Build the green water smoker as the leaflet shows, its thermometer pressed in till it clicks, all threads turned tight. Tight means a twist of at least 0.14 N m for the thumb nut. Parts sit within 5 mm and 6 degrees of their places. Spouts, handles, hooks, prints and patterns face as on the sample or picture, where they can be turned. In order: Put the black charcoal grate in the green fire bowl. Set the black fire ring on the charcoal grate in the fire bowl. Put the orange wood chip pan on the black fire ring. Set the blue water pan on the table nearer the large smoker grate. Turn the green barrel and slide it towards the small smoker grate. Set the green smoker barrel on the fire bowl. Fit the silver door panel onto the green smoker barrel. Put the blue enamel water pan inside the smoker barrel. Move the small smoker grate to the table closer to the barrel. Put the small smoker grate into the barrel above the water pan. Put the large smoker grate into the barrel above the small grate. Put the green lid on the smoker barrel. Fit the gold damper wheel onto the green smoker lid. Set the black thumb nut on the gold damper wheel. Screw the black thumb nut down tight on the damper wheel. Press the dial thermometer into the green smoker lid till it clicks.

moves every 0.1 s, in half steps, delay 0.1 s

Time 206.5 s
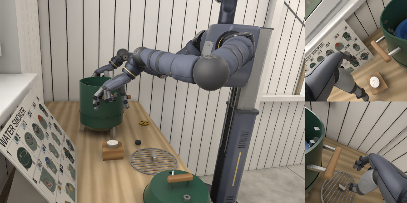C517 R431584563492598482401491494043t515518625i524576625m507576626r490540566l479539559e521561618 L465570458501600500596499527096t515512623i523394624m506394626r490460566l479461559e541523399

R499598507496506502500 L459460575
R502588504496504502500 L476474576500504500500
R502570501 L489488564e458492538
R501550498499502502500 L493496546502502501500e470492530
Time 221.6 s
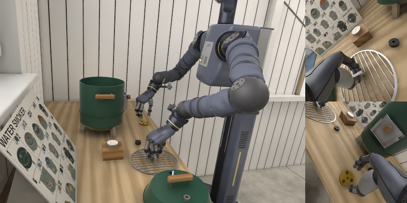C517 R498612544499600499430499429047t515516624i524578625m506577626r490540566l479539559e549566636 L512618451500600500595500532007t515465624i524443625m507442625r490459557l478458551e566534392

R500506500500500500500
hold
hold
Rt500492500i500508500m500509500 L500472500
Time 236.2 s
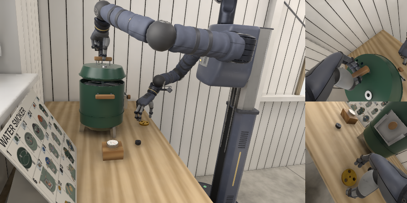C517 R499615544499600499430499429072t515503624i524590625m507590626r490540566l479539559e549566636 L447534512500600501532501405012t516466624i523439625m507439625r490457556l478458551e508503435

L501534498e502520491
Re500498500 L501524498e502508494
L503512500e501504496
Re499508502 Le500502500
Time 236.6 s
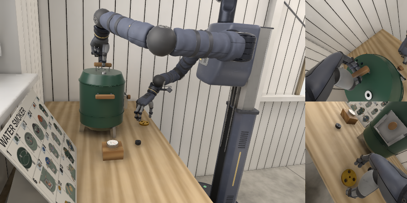C517 R499615544499600499430499429072t515503624i524590625m507590626r490540566l479539559e550565635 L446541512499600502531502405012t516466624i523439625m507439625r490457556l478458551e508506434

hold
hold
R500512500t500506500i500496500m500496500 L502498501t501481493i499510496m499510495
R501526498t500507500i500495500m500495500 L502498501t500494498i500503499m500504499
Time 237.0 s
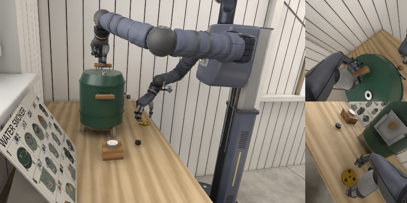C517 R498615544499600499430499429072t515503624i524590625m507590626r490540566l479539559e549566636 L446541512499600502531502405012t516466624i523439625m507439625r490457556l478458551e508507434

R501530498t500506500i500495500m500495500 Lt500501500i500499500m500499500
R500526500t500505500i500495500m500495500 L503490500t500502500i499498500m500498500
R502516501t500505500i500495500m500495500 L501470498500498500500t500502500i499497500m500497500
Ri500495500m500495500 L504452493500494500500t500503500i500496500m500496500
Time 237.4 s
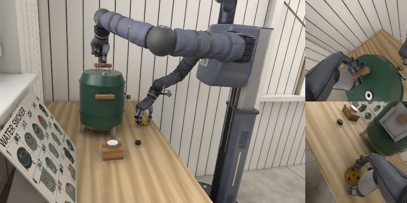C517 R499621544499600499430499429056t515511624i524582625m506583626r490540566l479539559e551568634 L447538512499600502532502405018t515469624i523437625m507436625r490457556l478458551e508506434

Rt500504500i500495500m500495500 L514450465500482500500t500511500i500489500m500490500r500502503l501502503
Rt500505500i500495500m500495500 L525460432500468500500r500501503l501503504e537474432
Ri500495500m500494500 L532490410501462498500i500494500r500502506l500501503e553486414
Rt500501500i500499500m500499499 L538522404500462497500r500501504l500501502e562502412
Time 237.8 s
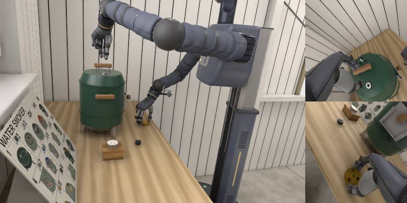C517 R499621544499600499430499429051t515512624i524578625m506578626r490540566l479539559e551568634 L450530502499600502547503412037t515479624i523427625m507427625r490458559l478460554e513501426

Rt501506500i499499500m500498499r500500499l500500499 L535544407498464499500l500500502e569510417
Rt502508500i499498500m500498499r500500497l500500497 L533552413498466499500t500501501r500500502
Rt502509500i500497500m500496500l501500497 L532558417500466497500r500500502l501500502
Rr500500497 L532566417501464498500r500500502
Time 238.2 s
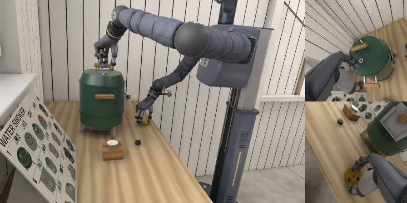C517 R499621544499600499430499429050t515513624i523578626m506578625r490540564l479539557e551568635 L458540482499600502569502428039t515481624i523426625m507426625r490459563l478460556e527503408

Ri500496499m500496499r500500497l501501498 L531570419500464500500r500500502l500500502
Rl500500498 L528574422498466499500l500500502
Rr500500497l500500498 L526578428498464499500r500501501
L525582435498464499500
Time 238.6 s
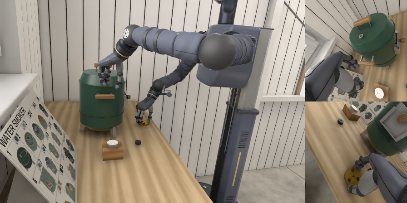C517 R499621544499600499430499429049t515513625i524577625m506577625r490540561l479539555e551568635 L465555465499600502586502449039t515481625i523426625m507426625r490459565l478460559e542509397

L524586439498464499500e545516480
Rt501509499r500501498l500501499 L521590443498462499500
L519594448500462500500
L517596454500464500500
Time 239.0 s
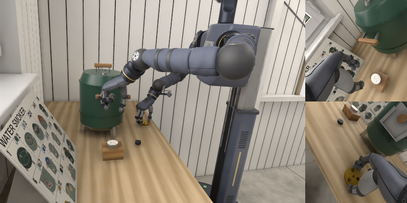C517 R499621544499600499430499429049t515513624i524577625m506577625r490541558l479540553e551567634 L470574452499600501597501475039t515481625i523426625m507426625r490460566l478460559e553513392

Rr500501499l500501499 L512592466500468500500
L508582475500472500500
L506564484498480499500
L503544490498488499500
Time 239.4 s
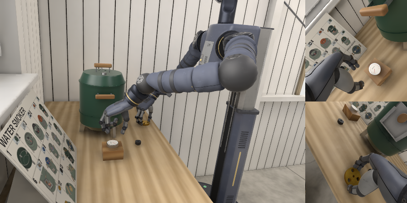C517 R499621544499600499430499429049t515513624i524577625m506577625r490542557l478541552e551568634 L473593445500600501600500498039t515481625i523426625m507426625r490460566l478460559e556520392

L501524496500494500500
hold
hold
hold
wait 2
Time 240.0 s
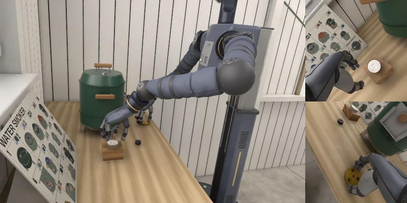C517 R499621544499600499430499429049t515513624i524577625m506577625r490542557l478541552e551568634 L473598444500600501600500502039t515481625i523426625m507426625r490460566l478460559e555523393

L497500500
hold
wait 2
R500490500
R498474499
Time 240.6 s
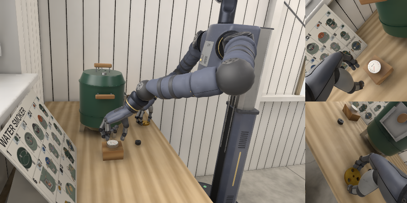C517 R499621544499600499430499429049t515513624i524577625m506577625r490542557l478541552e551567635 L473598444500600501600500502039t515481625i523426625m507426625r490460566l478460559e555523393

R497450500
R496432502500502500500
R493412502500504500500
R489396501500506500500
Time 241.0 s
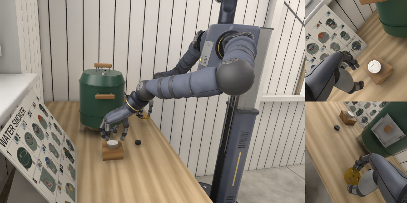C517 R498609544499600499429499430049t515513624i524577625m506577625r490542557l478541552e549566636 L473598444500600501600500502039t515481625i523426625m507426625r490460566l478460559e555523393

R483392502500506500500 L500502500
R477392502501506498500
R472392503501508498500
R467394502500508500500
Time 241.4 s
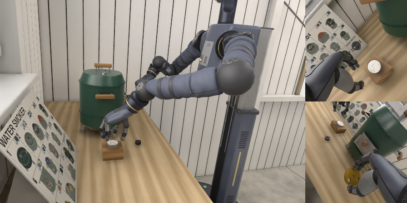C517 R494586545499600499426499433049t515513624i524577625m506577625r490542557l478541552e540561635 L473598444500600501600500502039t515481625i523426625m507426625r490460566l478460559e555523393

R462396499500508500500
R456398500500510500500
R450400498500512500500
R445404494501514498500
